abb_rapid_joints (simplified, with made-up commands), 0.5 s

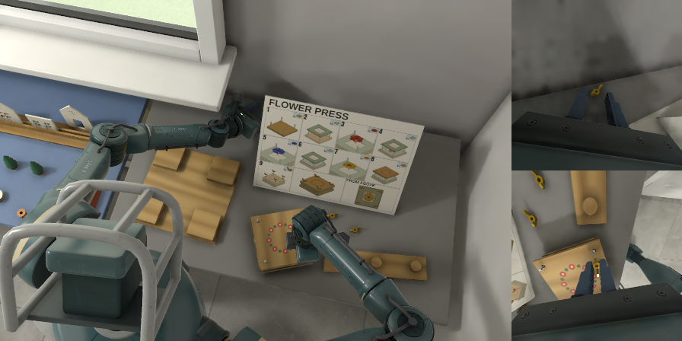R joints 82 40 -102 111 78 -76 -58, 400 -144 82, -1 0 -100, -76 -65 1, 12. L joints 60 28 -90 59 -5 -26 -89, 709 202 29, 88 -9 -47, -11 -99 -2, 32. Torso joints 390. Base. Camera 24 -275 1358, 35 25 -90, 59 -81 0
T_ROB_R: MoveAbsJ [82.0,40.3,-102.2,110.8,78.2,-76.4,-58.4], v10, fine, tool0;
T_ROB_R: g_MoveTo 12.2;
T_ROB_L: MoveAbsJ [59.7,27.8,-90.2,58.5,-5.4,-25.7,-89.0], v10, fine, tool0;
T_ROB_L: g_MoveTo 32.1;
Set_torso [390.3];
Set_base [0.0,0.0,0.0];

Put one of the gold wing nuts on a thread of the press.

T_ROB_R: MoveAbsJ [82.1,40.3,-102.2,110.8,78.2,-76.4,-59.9], v10, fine, tool0;
T_ROB_R: g_MoveTo 8.8;
T_ROB_L: MoveAbsJ [59.3,27.3,-89.5,57.3,-6.2,-24.9,-88.3], v10, fine, tool0;
Set_base [0.0,-0.1,0.0];
